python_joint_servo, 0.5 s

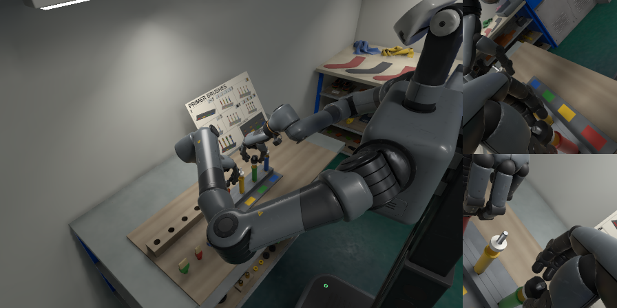R joints 39 41 -60 124 22 -82 63, 500 -13 157, 0 -1 -100, 96 27 0, 33, tips 17 22 123, 26 72 124, 6 72 125, -13 41 67. L joints 47 58 -46 101 107 -79 -67, 514 145 153, -1 0 -100, 35 94 0, 34, tips 17 -22 124, 26 -72 125, 6 -72 124, -13 -41 67. Torso joints 750. Camera 38 711 875, 48 -61 -63, -81 -58 -6
right.servo_j([0.681, 0.714, -1.040, 2.169, 0.378, -1.440, 1.098])
right.gripper.move(0.033)
right.move_thumb(0.017, 0.022, 0.123)
right.move_index(0.026, 0.072, 0.124)
right.move_middle(0.006, 0.072, 0.125)
right.move_ring(-0.013, 0.041, 0.067)
left.servo_j([0.828, 1.007, -0.807, 1.760, 1.865, -1.380, -1.162])
left.gripper.move(0.034)
left.move_thumb(0.017, -0.022, 0.124)
left.move_index(0.026, -0.072, 0.125)
left.move_middle(0.006, -0.072, 0.124)
left.move_ring(-0.013, -0.041, 0.067)
torso.move(0.750)

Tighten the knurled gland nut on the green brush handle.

right.servo_j([0.854, 0.913, -0.999, 2.059, 1.266, -0.990, -0.111])
right.move_index(0.025, 0.071, 0.124)
right.move_middle(0.006, 0.072, 0.124)
left.servo_j([0.637, 1.233, -0.826, 2.136, 1.349, -0.881, -0.115])
left.move_thumb(0.016, -0.021, 0.124)
left.move_index(0.025, -0.072, 0.125)
left.move_middle(0.006, -0.071, 0.124)
